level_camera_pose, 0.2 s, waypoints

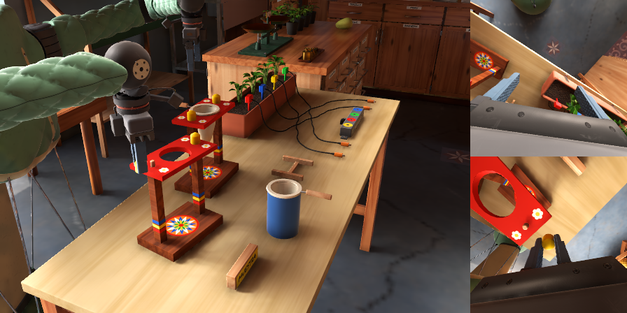R -202 439 826, 0 100 0, 41 0 -91, 22. L -143 415 1512, 0 100 0, 10 0 100, 110. Base. Camera 697, -1 46 89, 100 1 0
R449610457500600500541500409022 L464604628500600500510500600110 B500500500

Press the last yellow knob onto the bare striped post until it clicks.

R453606466500600500541500409000
